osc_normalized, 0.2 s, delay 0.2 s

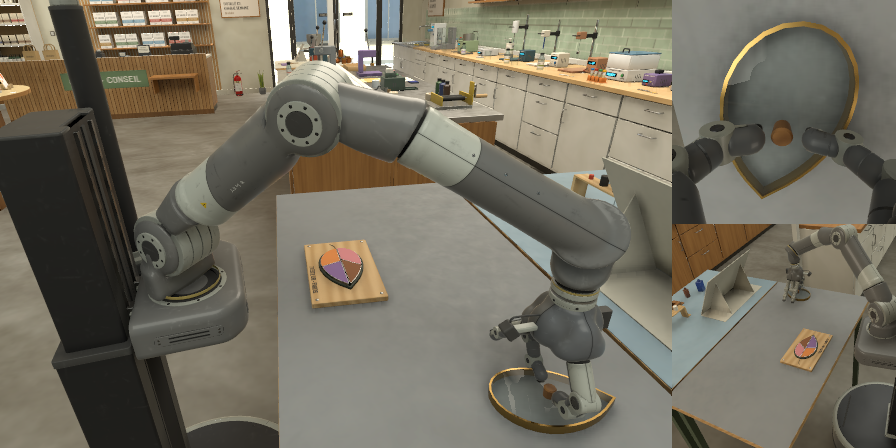R 608 -367 26, 1 0 -100, 14 99 0, 30, tips 0 -28 158, 30 125 157, 0 25 160, -30 123 159. Base. Camera 166 -755 570, 23 87 -44, 96 -27 -3

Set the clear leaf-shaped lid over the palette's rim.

[0.000, 0.000, 0.000, 0.000, 0.000, 0.000, 0.60, 0.000, 0.000, 0.000, 0.000, 0.000, 0.000, 0.000, 0.000, 0.000, 0.000, 0.000, 0.000, 0.000, 0.000, 0.000]
